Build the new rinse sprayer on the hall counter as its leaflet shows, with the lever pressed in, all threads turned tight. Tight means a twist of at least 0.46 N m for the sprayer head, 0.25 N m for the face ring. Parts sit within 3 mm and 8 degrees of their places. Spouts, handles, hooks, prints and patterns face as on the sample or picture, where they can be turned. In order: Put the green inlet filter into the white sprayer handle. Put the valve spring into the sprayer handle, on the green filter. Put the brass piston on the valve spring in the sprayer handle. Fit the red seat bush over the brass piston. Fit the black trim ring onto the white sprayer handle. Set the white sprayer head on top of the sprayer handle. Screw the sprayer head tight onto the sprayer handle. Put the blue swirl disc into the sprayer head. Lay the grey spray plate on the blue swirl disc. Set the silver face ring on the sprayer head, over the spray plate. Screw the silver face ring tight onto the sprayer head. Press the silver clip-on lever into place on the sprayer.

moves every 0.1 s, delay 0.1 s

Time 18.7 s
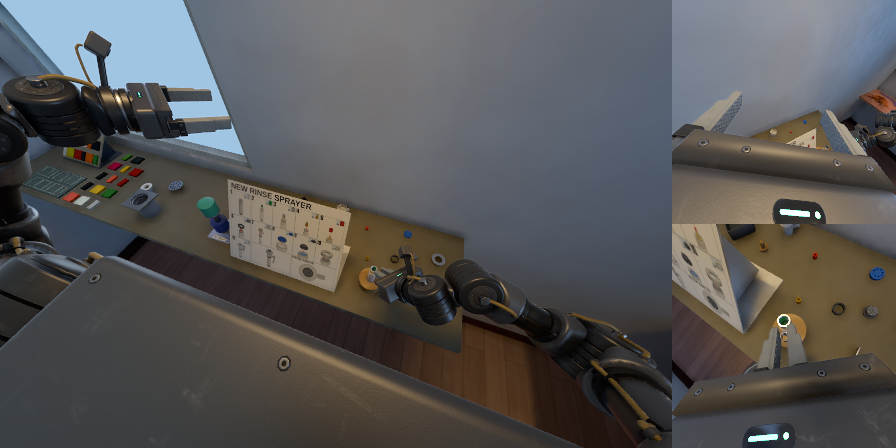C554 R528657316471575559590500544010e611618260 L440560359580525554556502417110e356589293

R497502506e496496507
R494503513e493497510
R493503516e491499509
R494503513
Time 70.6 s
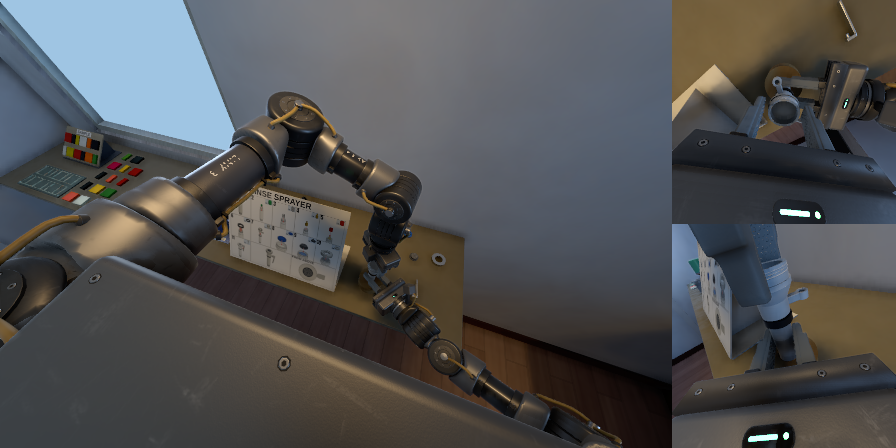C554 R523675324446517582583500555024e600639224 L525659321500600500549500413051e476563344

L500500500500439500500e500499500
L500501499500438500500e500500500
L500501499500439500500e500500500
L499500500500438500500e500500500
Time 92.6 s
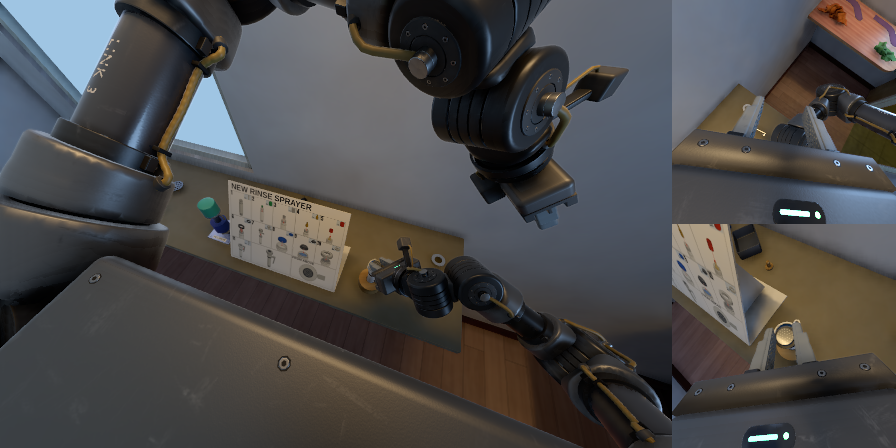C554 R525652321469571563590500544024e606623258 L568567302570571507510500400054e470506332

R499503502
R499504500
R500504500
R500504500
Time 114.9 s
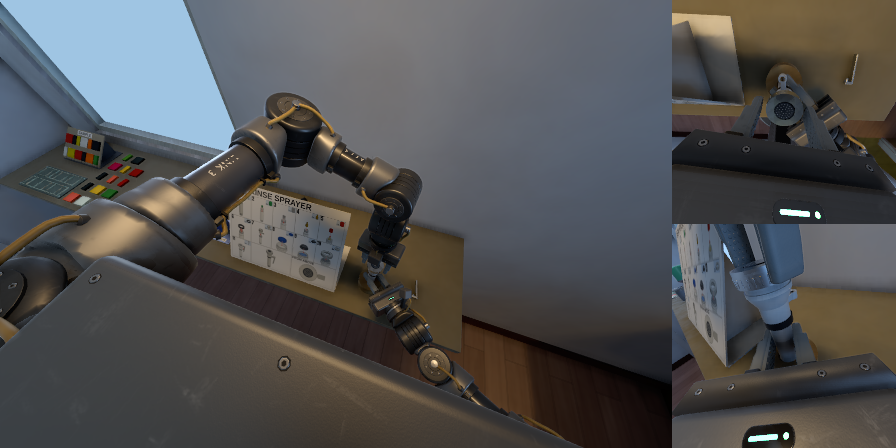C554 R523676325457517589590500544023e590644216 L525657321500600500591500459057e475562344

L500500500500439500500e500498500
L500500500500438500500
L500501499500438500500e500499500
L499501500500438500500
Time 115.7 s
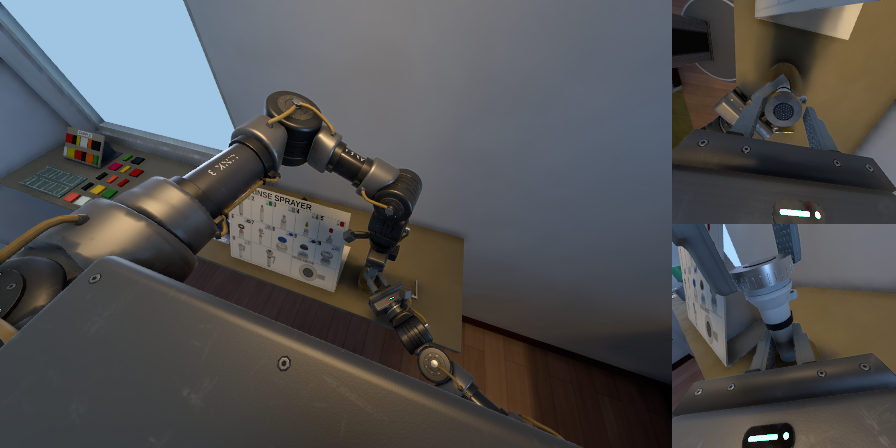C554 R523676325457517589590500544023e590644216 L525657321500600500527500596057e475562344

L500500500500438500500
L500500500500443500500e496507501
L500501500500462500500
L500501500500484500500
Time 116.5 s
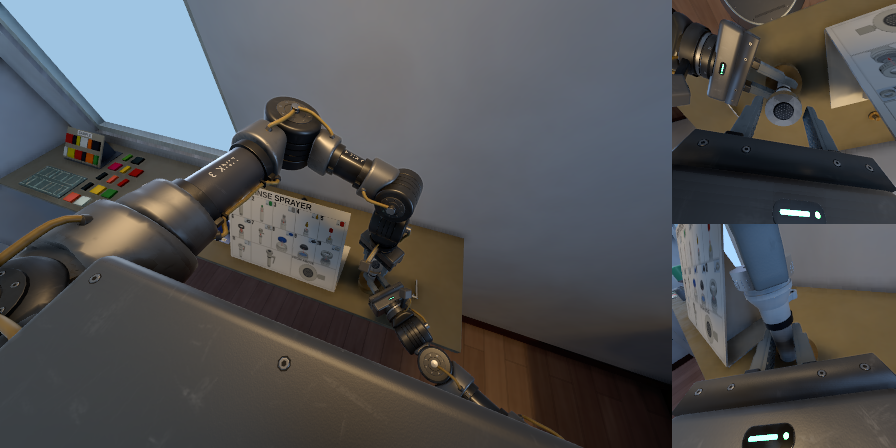C554 R523676325457517589590500544023e590644216 L525657321500600500435500576057e475565344

L500500500500510500500
L500500500500528500500
L500501500500546500500
L500501500500556500500e505487499
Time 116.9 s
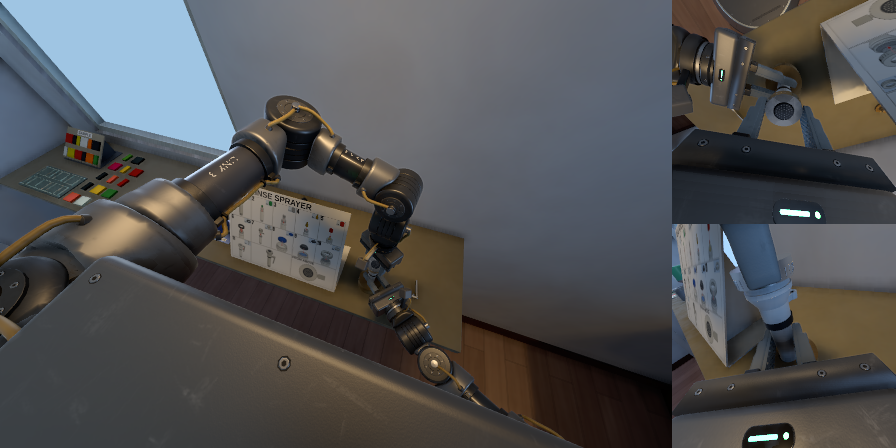C554 R523676325457517589590500544023e590644216 L525657321500600500448500586047e475564344

L500501500500558500500
L500501500500559500500
L500501500500559500500e506487498
L500501500500558500500
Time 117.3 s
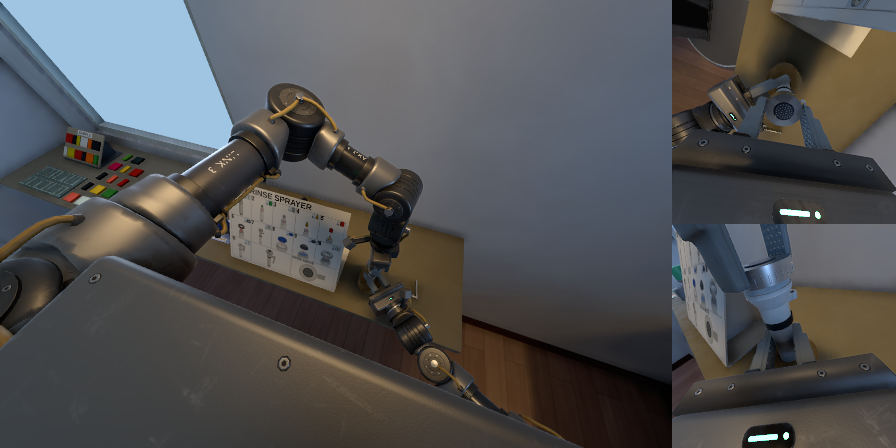C554 R523676325457517589590500544023e590644216 L525657321500600500525500597047e477559344

L500501500500558500500
L500501500500558500500e508485496
L500501500500558501500
L500501500500559501500
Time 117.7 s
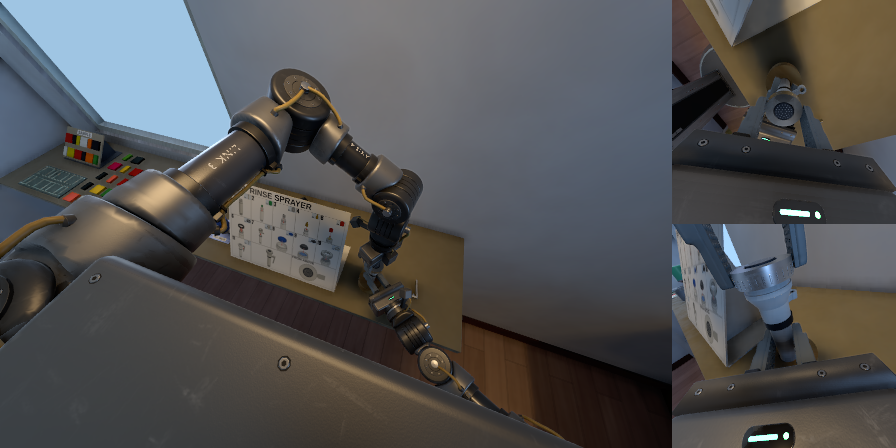C554 R523676325457517589590500544023e590644216 L525657321500600500587500549047e479553342

L500501499500559500500
L499501500500559500500
L499501500500558500500
L499501500500558500500e504494497
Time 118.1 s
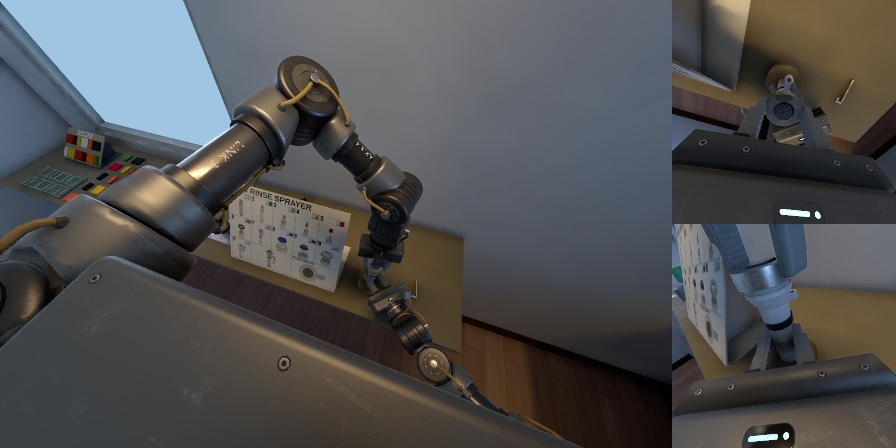C554 R523676325457517589590500544023e590644216 L525658321500600500595500470047e482549341

L499501500500558501500e503497498
L499501500500558501500e499501501
L499501500500558500500
L499501500500558500500e500502500
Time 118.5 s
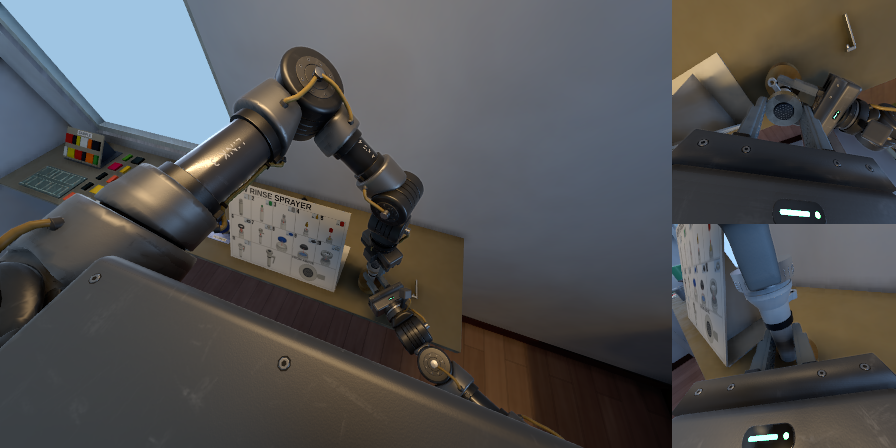C554 R523676325457517589590500544023e590644216 L525657321500600500544500410047e483547340

L499501500500558500500
L499501500500558500500e500502500
L499500501500558500500e501499499
L499501501500558500500e497503502
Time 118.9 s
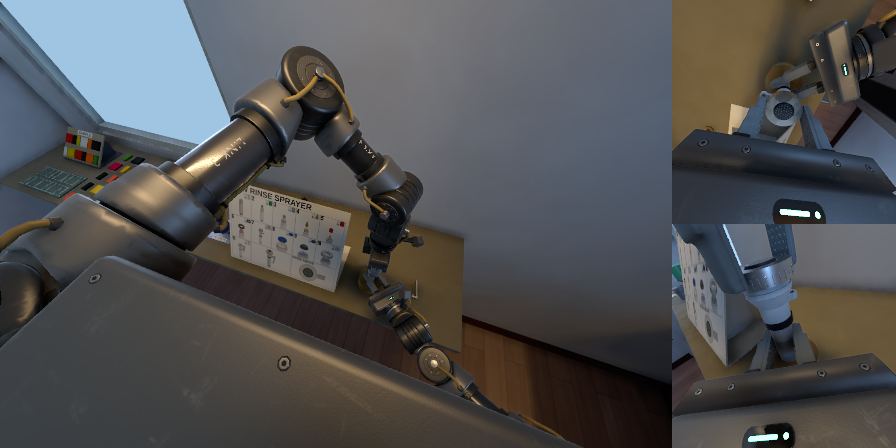C554 R523676325457517589590500544023e590644216 L525658321500600500465500406047e483546340

L499501501500558500500
L499500500501559500500e500503500
L500500500501558500500
L500501500500559500500
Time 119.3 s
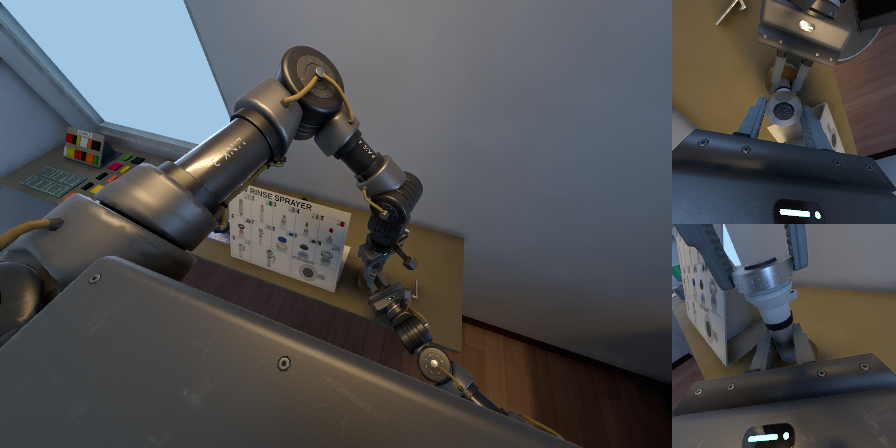C554 R523676325457517589590500544023e590644216 L525657321500600500408500460047e483546340

L500500501500555500500
L500500500500536500500
L500500500500515500500
hold
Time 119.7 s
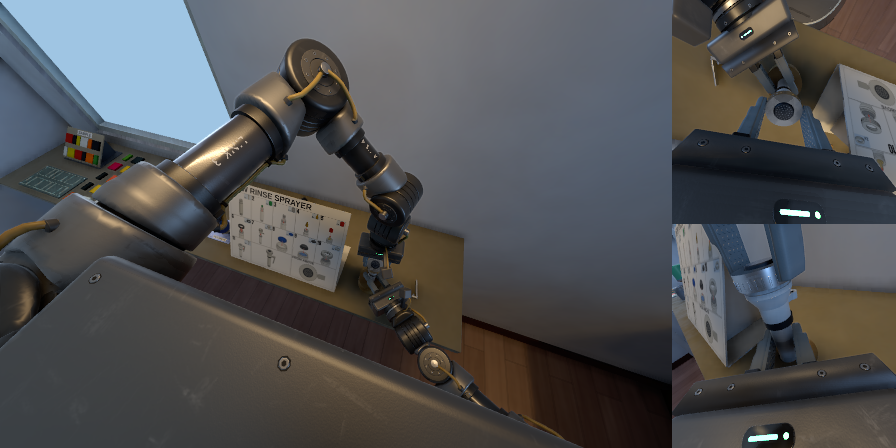C554 R523676325457517589590500544023e590644216 L525657321500600500404500529047e485544339

L500500500500500500500
hold
hold
L500500500500492500510
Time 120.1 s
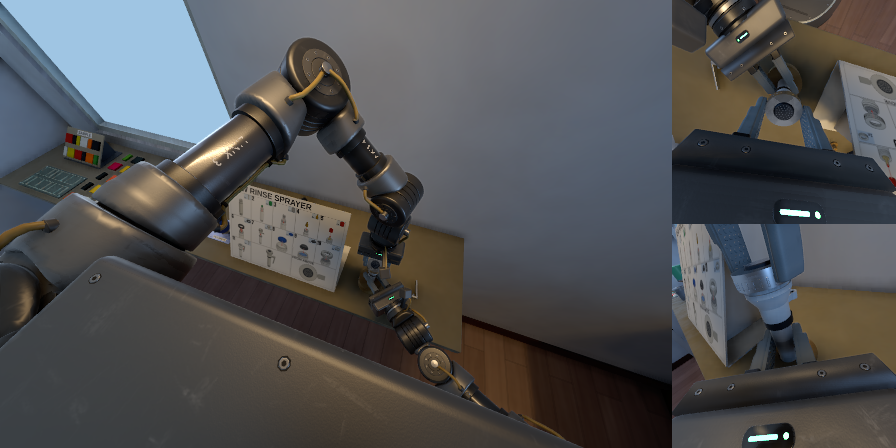C554 R523676325457517589590500544023e590644216 L525657321500600500405500531047e486543338

L500500500500481500500
L500500500500463500500
L500501500500448500500
L500501501500440500500
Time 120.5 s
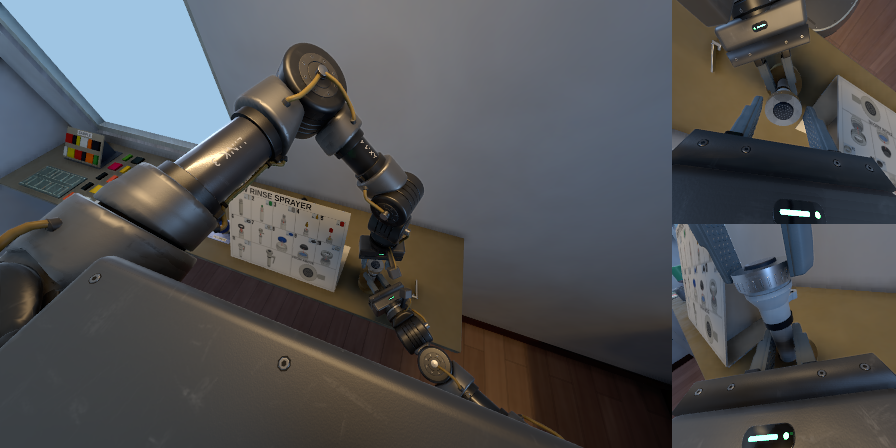C554 R523676325457517589590500544023e590644216 L525657321500600500400500497057e484545339

L499501501500438500500
L499500500500439500500
L500501500500438500500
L500501500500438500500
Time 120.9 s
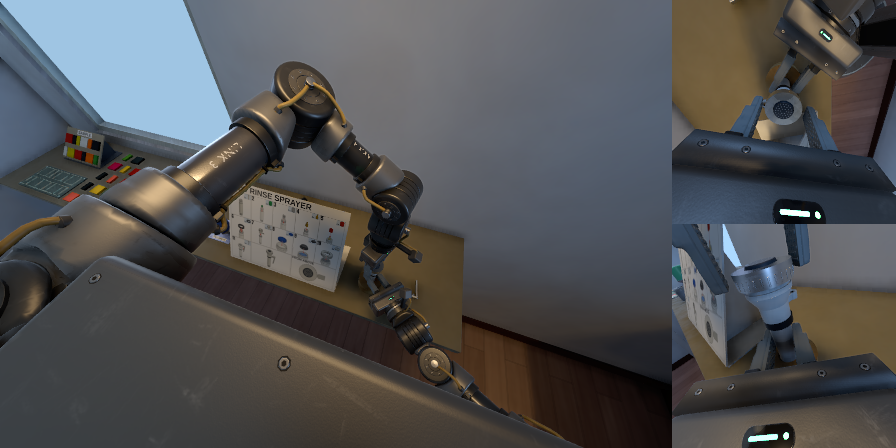C554 R523676325457517589590500544023e590644216 L525657321500600500437500422057e480551342

L500501500500438500500
L500500500500439500500e496510502
L500500500500439500500
L500500500500438500500
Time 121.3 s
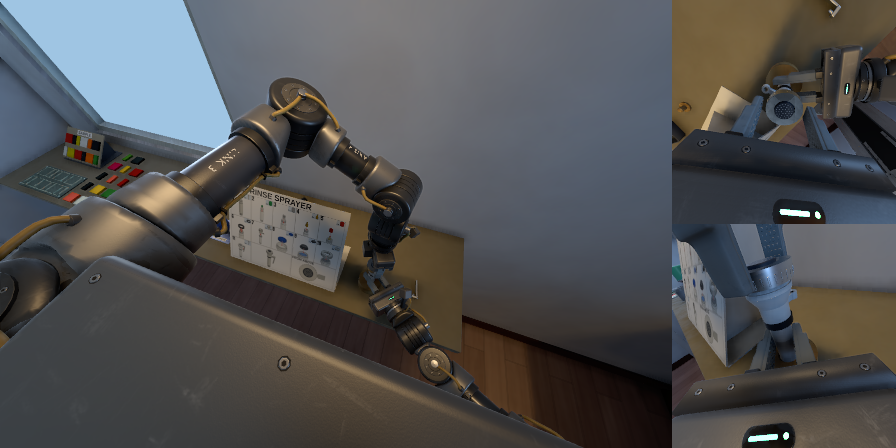C554 R523676325457517589590500544023e590644216 L525657321500600500517500402057e477557343

L500501500500438500500
L500501500500438500500
L500501500500438500500e499505500
L500501499500438500500e503499499
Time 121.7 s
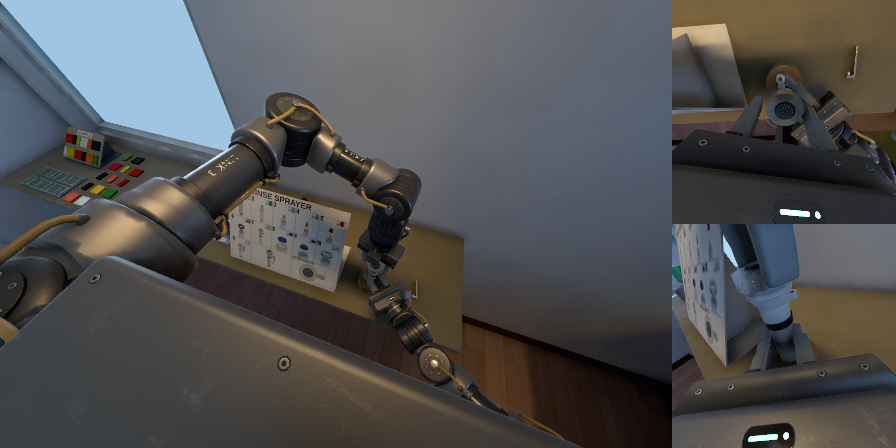C554 R523676325457517589590500544023e590644216 L525658321500600500586499449057e475563344

L500500500500438501500e503497499
L500500499500438500500e503498499
L500500500500439500500
L500500500500438500500e500500500
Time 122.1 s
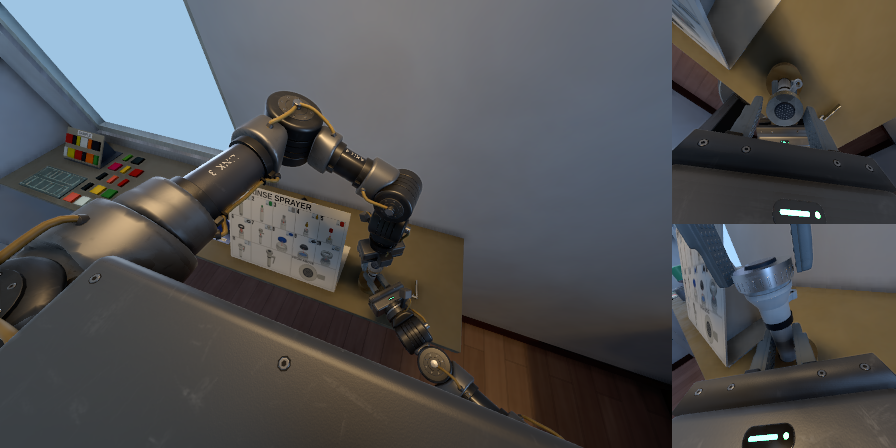C554 R523676325457517589590500544023e590644216 L525658321500600500595500532057e475562344

L500501500500438500500
L500500500500438500500e501497500
L500501500500438500500e500500500
L500500501500439500500e501496500
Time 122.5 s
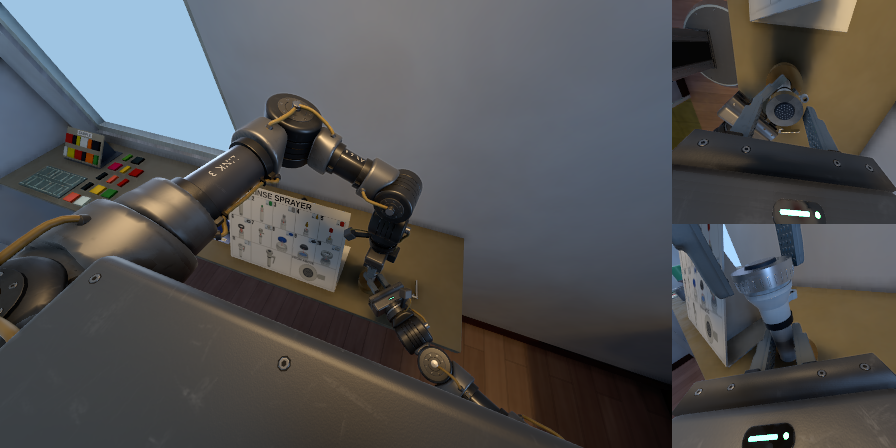C554 R523676325457517589590500544023e590644216 L525657321500600500537500593057e475563344

L500501500500438500500e500498500
L500500500500438500500
L500500500500442500500
L500501500500462500500
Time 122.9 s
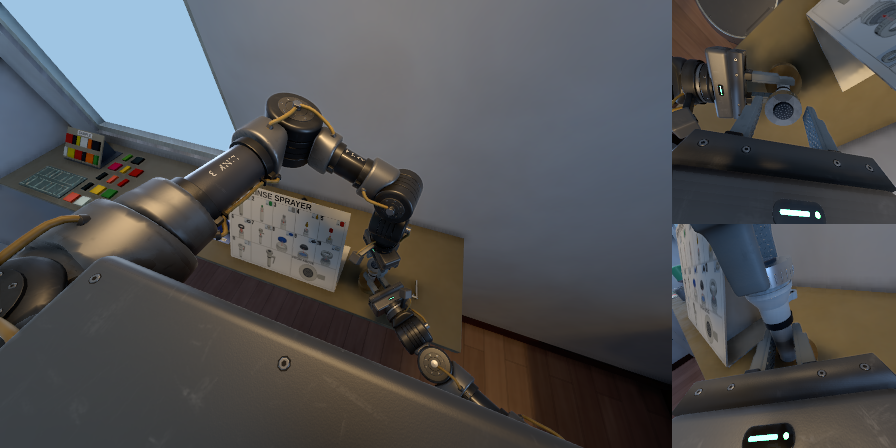C554 R523676325457517589590500544023e590644216 L525657321500600500454500589057e475563344

L500501500500484500500
hold
hold
L500500500500504500484e501496500
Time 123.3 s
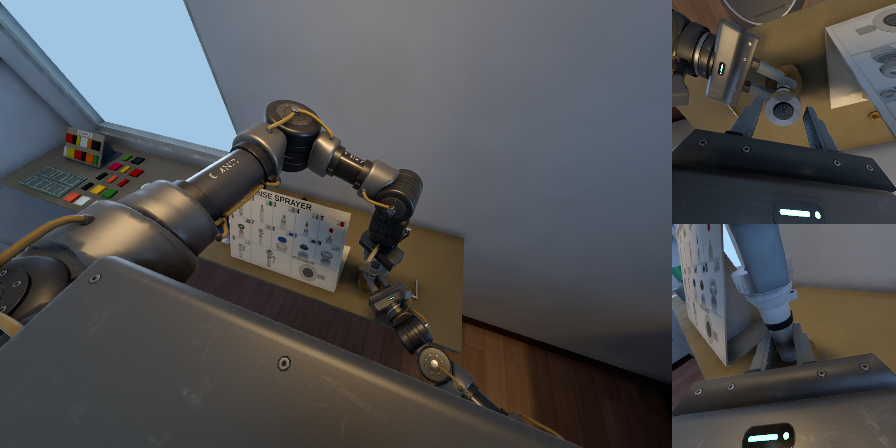C554 R523676325457517589590500544023e590644216 L525658321500600500435500576057e475566344

L500500500500510500500e502493500
L499500500500528500500
L499501500500545500500
L499501500500556500500
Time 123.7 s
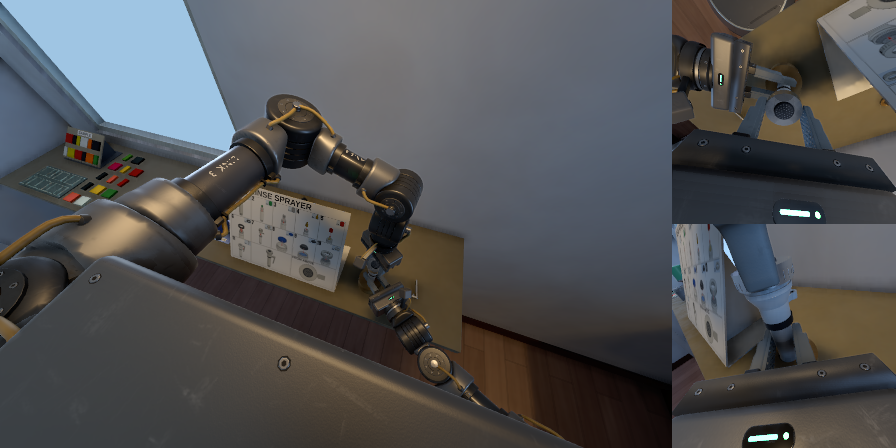C554 R523676325457517589590500544023e590644216 L525657321500600500456500590047e475564344

L500501500500558500500e504487499
L500501500500558501500
L500501500500558501500
L499501500500558500500e506485498
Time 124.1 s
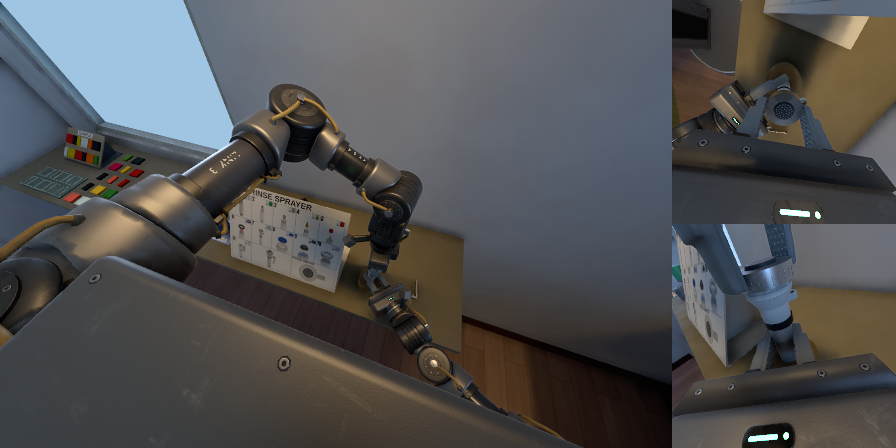C554 R523676325457517589590500544023e590644216 L525658321500600500534500594047e477560343

L499501500500558500500
L499501500500558501500
L500501500500559501500
L500501500500559501500e508486496
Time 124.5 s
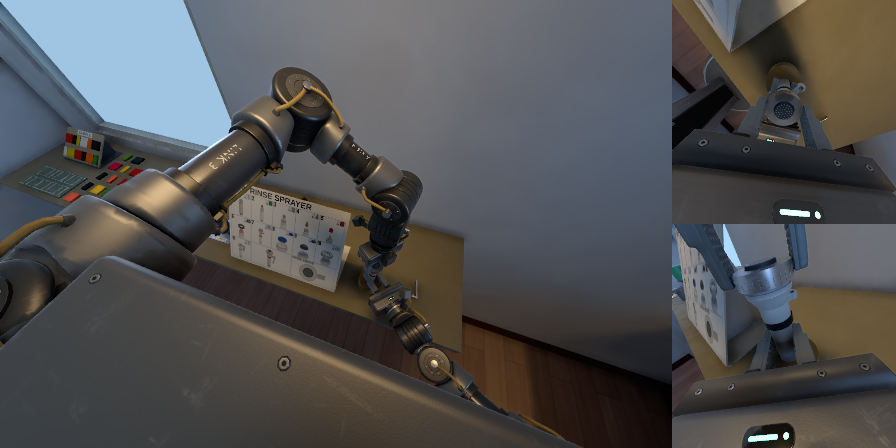C554 R523676325457517589590500544023e590644216 L525658321500600500592500540047e479553342

L499501500500559500500
L499501500500558500500e505491497
L499501500500558501500e505496497
L500501500501558501500
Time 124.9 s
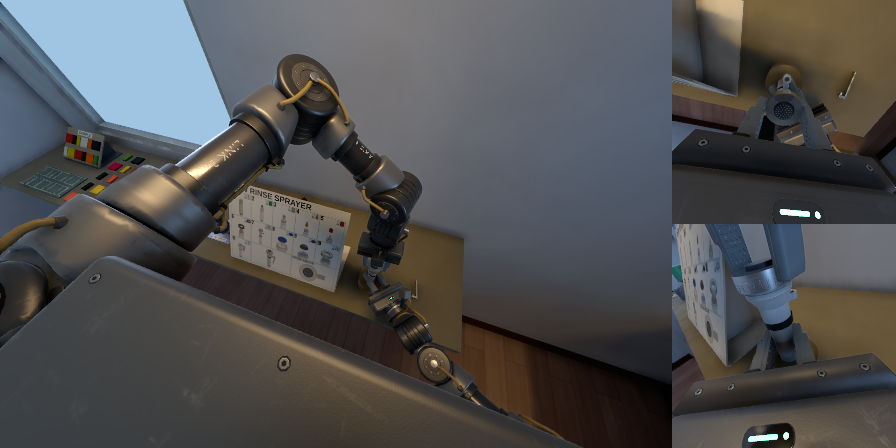C554 R523676325457517589590500544023e590644216 L525658321501600500592499461047e482549341

L500501500501559500500e502499499
L499501500500559500500e500500500
R500500500500500500500 L500500500500484500500e500499500
hold
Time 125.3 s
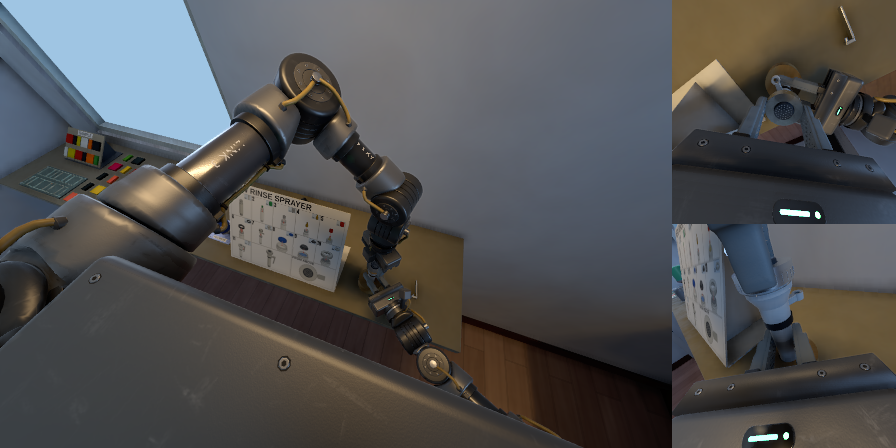C554 R523676325458517589590500543023e589644216 L525658321500600500541500409047e482549341

hold
hold
hold
L500501500500509500490e497505502
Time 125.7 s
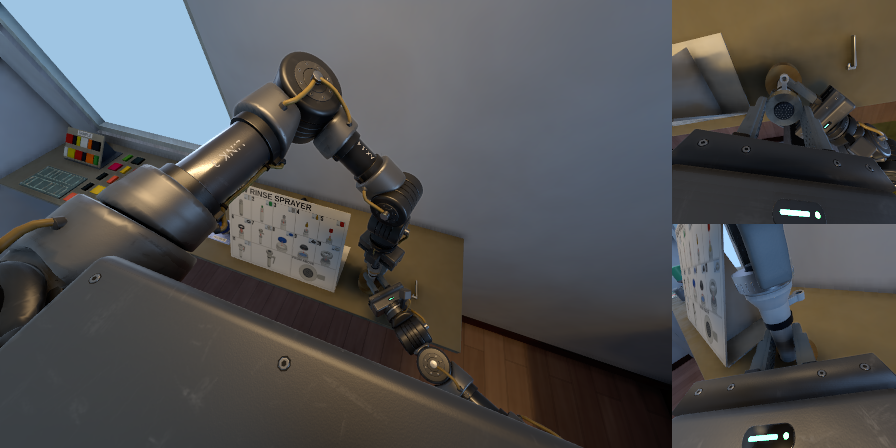C554 R523676325457516589590500543023e589644216 L525658321500600500572500431047e483548340

L500501500500518500500e497507502
L499501500500523500500
L500501500500522500500
L500501500500519500500
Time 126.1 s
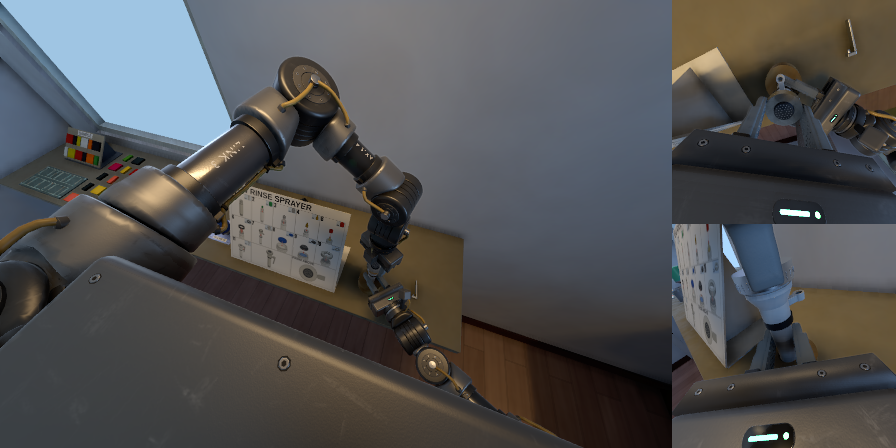C554 R523676325458517589591500542023e589644215 L525658321500600500555500417047e482550341

L500500500500515500500
L500500500500509500500
hold
hold
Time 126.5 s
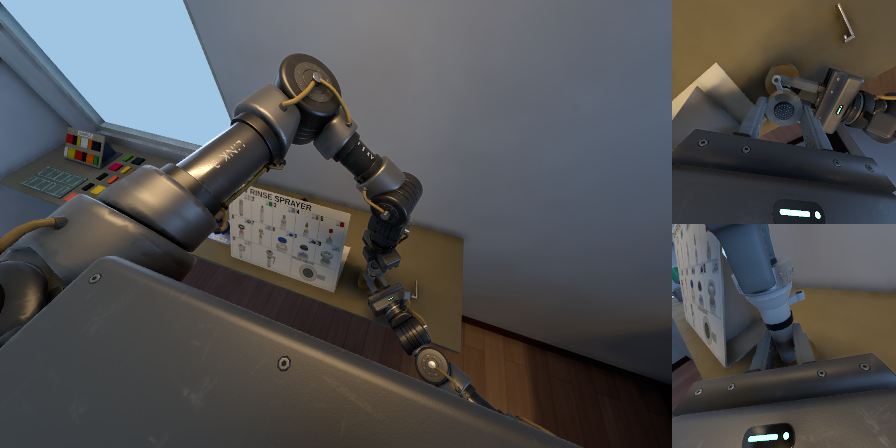C554 R523676325459517590591500542023e589644215 L525658321500600500541500409047e482549340

L500501500500506500500
L500501500500511500500e498504501
L500500500500512500500
L499501499500512500500e497505502
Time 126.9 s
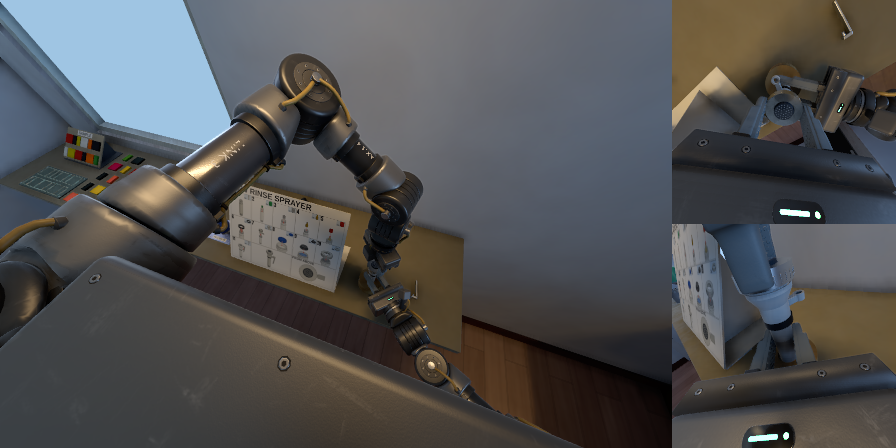C554 R524676325461517590592500540024e588644215 L525657321500600500535500406047e482548341

hold
L499501500500506500500
hold
L500500500
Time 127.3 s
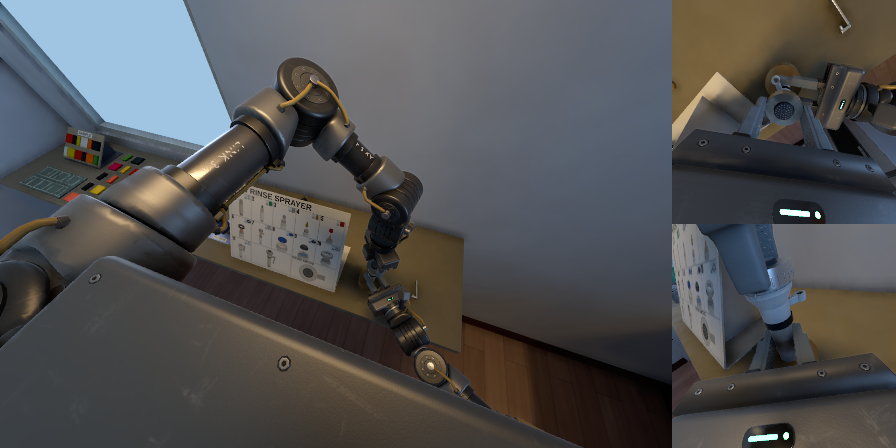C554 R524676325461517590592500540024e588644214 L525658321500600500529500404047e482550341

hold
R499500500500496500522
hold
hold
hold
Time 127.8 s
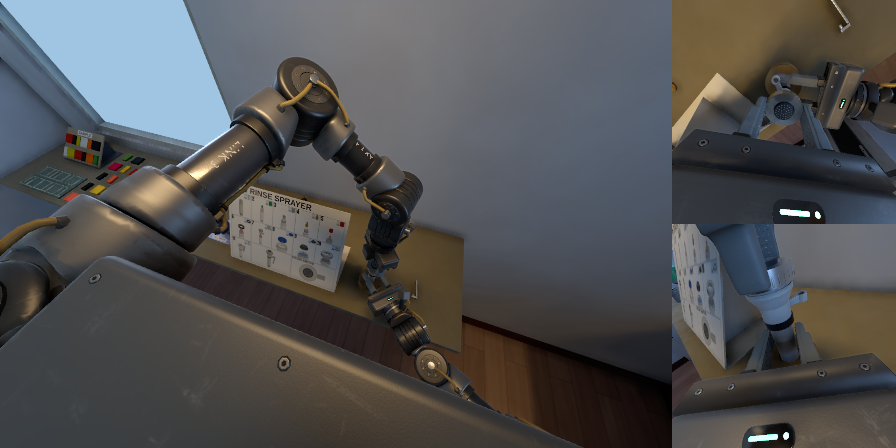C554 R523676325459517590591500541038e588644215 L525658321500600500527500404047e482550341

R500501499
hold
hold
hold
R503499492 L500500500500484500500
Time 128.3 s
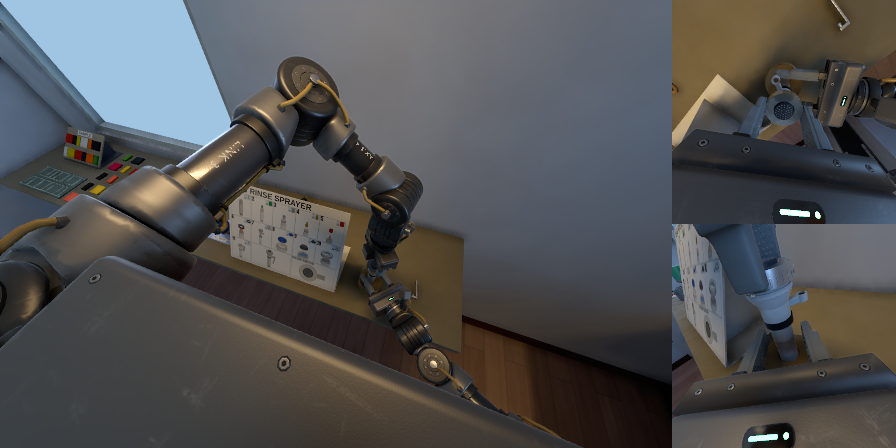C554 R523676325458517589590500543046e590644215 L525658321500600500526500403047e482550341

R506498485 L500501500500467500500
R507498482 L499501500500458500500
R506498485 L500500499500457500500
R504498492 L500500499500458500500
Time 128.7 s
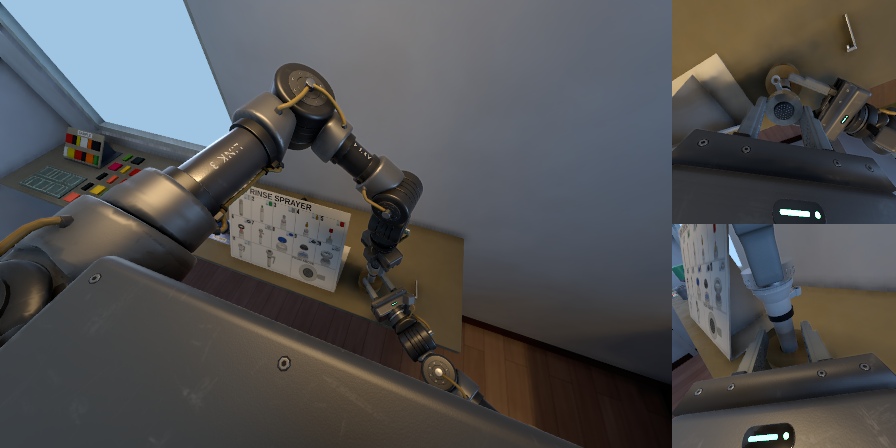C554 R525675320457517589590500543046e592643211 L525658321500600500559500419047e480553342

L500501500500457500500
R500500500 L499501500500457500500
L499500500500457500500e498506501
L500500500500458500500
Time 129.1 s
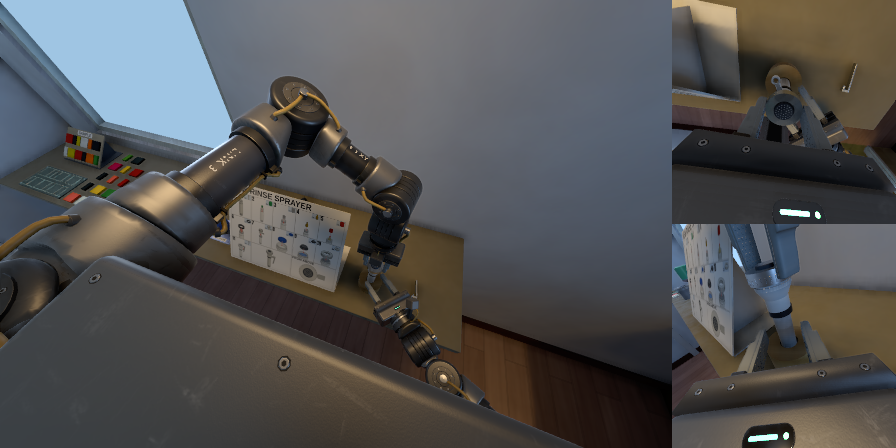C554 R526675318457517589590500543046e593642210 L525658321500600500594500467047e478557343

R500500500 L500500500500458500500
L500501499500457500500
L500501500499457500500
L500500500499458500500
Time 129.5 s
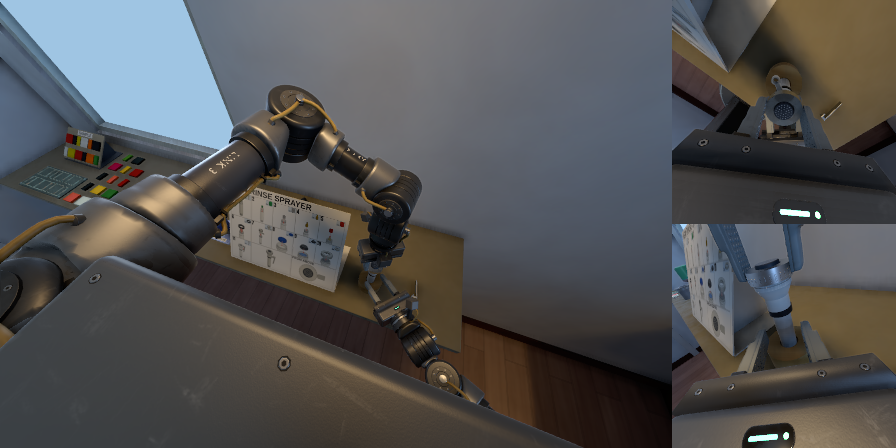C554 R526675318457517589590500543046e593642210 L525658321501600500597499525047e476561344

L500500500500457500500
L500500500500457501500e499503500
L500501500500457500500e504494499
L500501499500458500500
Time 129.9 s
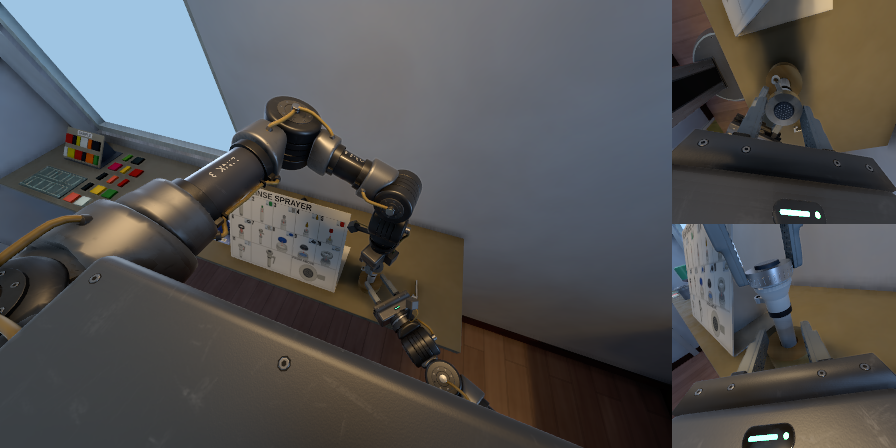C554 R526675318457517589590500543046e593642209 L525658321500600500566500575047e475564344

L500500499500458500500
L500500500499457500500e500500500
L499501501499460500500
L499501500500474500500e501496500
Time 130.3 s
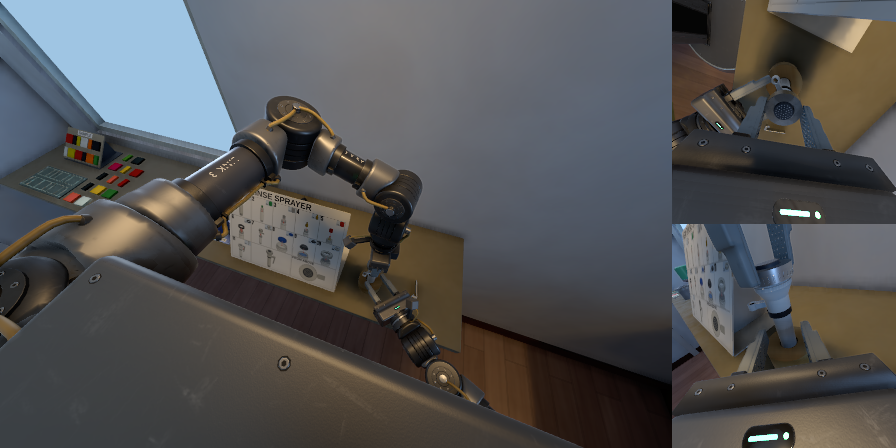C554 R526675318457517589590500543046e593642210 L525658321500600500513500599047e475564344

L500500499500489500500
hold
hold
hold
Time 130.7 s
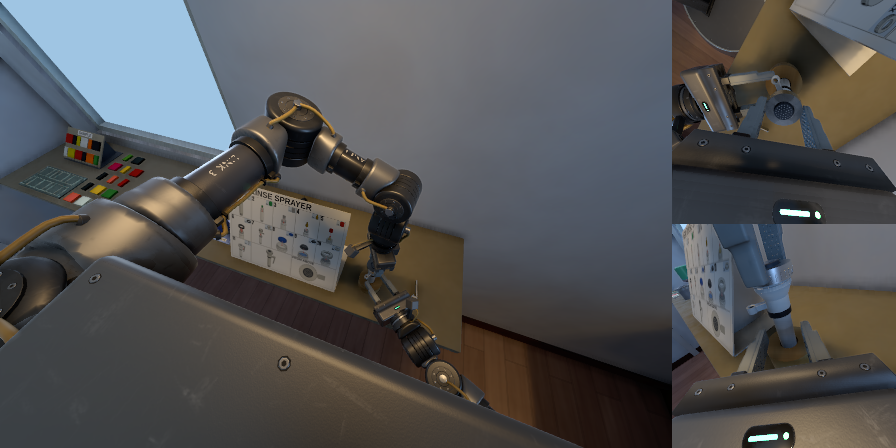C554 R526675318457517589590500543046e593642210 L525658321500600500489500599047e475563344

L500500500500500500513
hold
hold
hold
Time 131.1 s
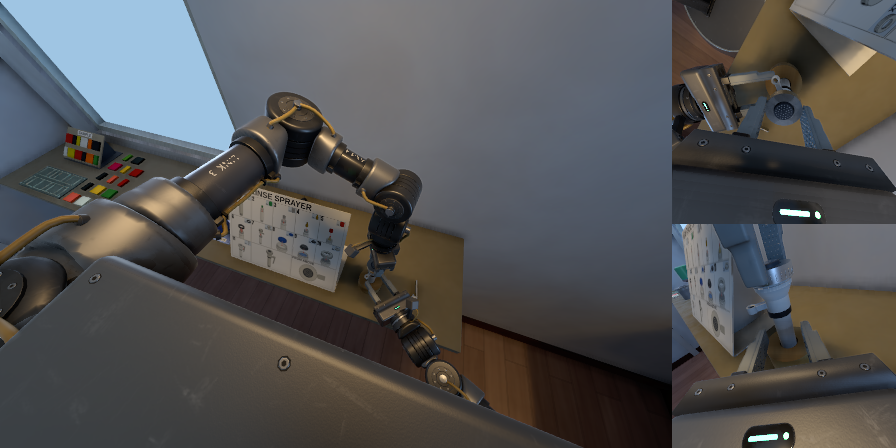C554 R526675318457517589590500543046e593642210 L525658321500600500489500599054e476563344

L500501500
hold
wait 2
R505499489497501504494 L500489500501502500500
R510497479492502508500 L499477502502506500500
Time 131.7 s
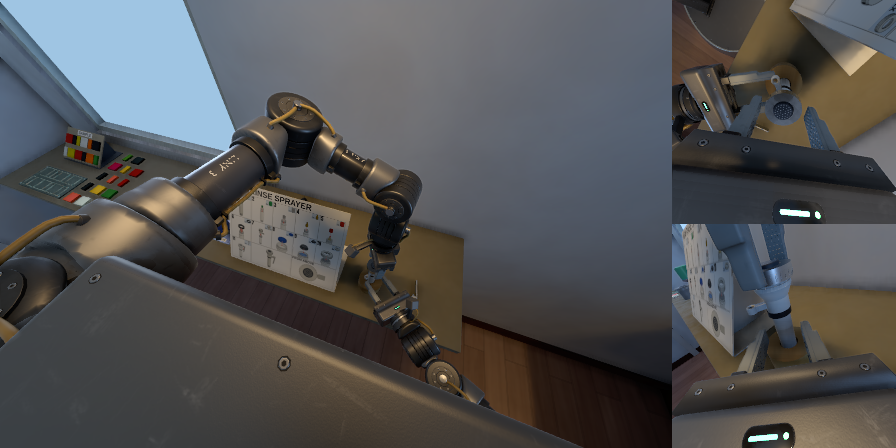C554 R526675318457517589590500543046e593642210 L525658321500600500489500599060e476563344

R516497475483505516500 L495463508506516499500e497456503
R518497478474507523500 L488454515510527499500e493443502
R519498485469510528500 L480448523513535499500e482442503
R517499493468513529500 L474450530514537500500e470449504
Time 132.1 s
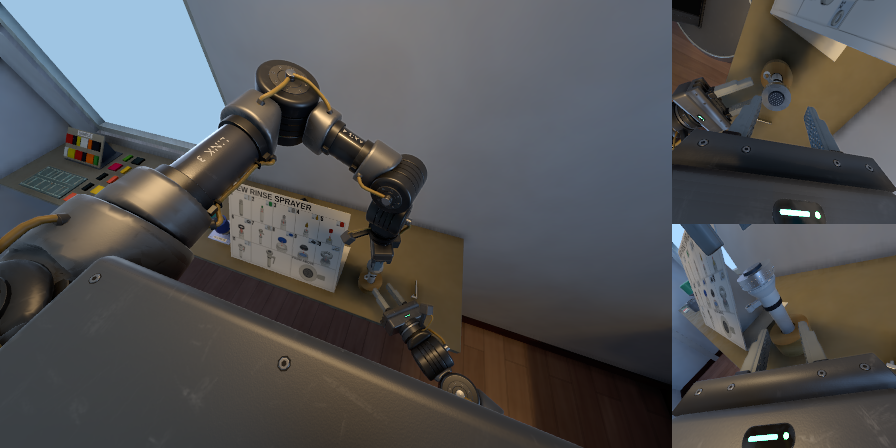C554 R532674309458527587590528535040e599639202 L523645324502600508510492599060e474548345

R516500500467516529500 L469453537516538502500
R514501504467518528500 L466458541517538504500
R515502505468520527500 L466464543518538506500
R515502506469522526500 L465470545519538508500
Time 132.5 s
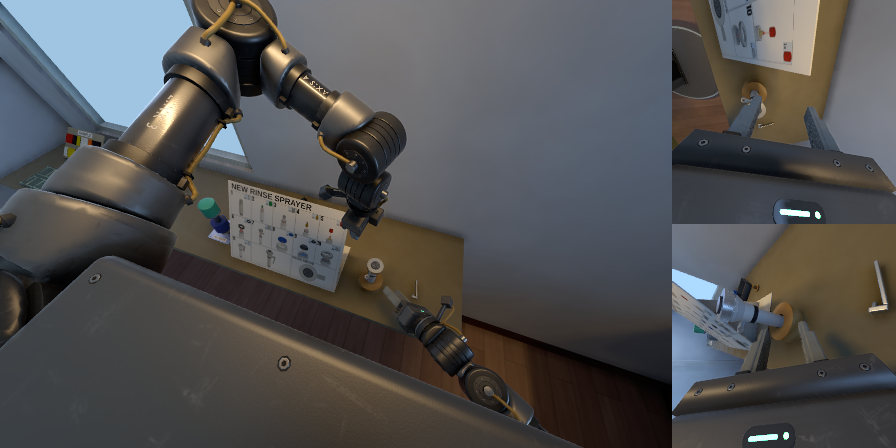C554 R539673308460549578573568495040e606636203 L512625337509596526558474577060e460529346

R514502507470524525500 L464478546520537510500
R514502508469527524500 L463485549521535512500e451495502
R514503508470529523500 L464493551522533515500e456502502
R514503508471531521500 L465500550523531517500e456514504
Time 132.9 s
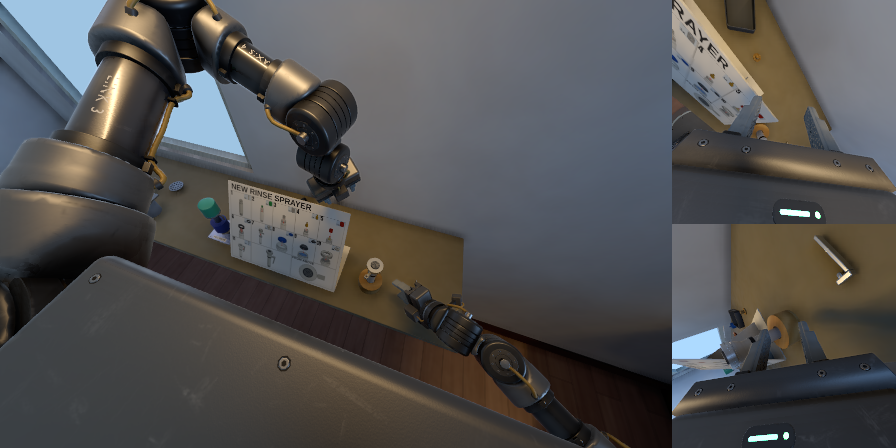C554 R544674311464566566536575445040e610634213 L497615356516588545590469529060e439523347

R514504508472533519500 L466506548522529518500e455526504
R515504508473535517500 L468511543521525517500
R514504507473536515500 L473512534516518514500
R514504507474537513500 L480510522510510509500
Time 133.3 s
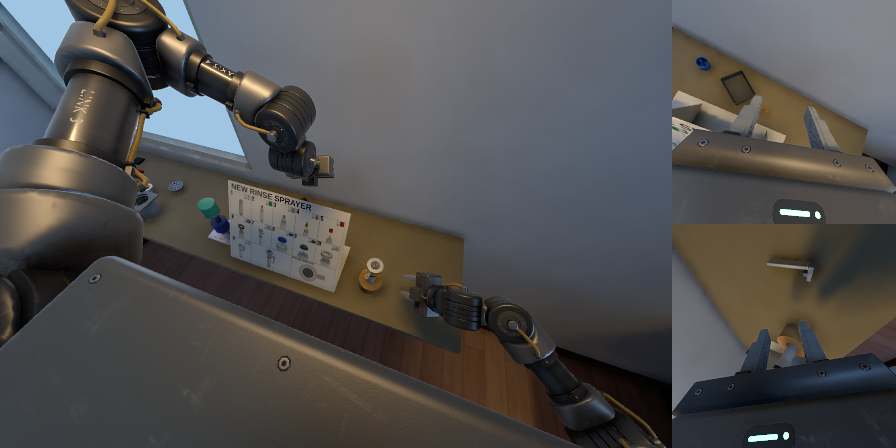C554 R550675314471580553485551415040e611632228 L484617375519575563598490483060e421531348

R513504507475539511500e500481554 L490506511505505505500
R514505506476540509500e509469557
R515505506477541507500e512461558
R515505506478542505500e508459555
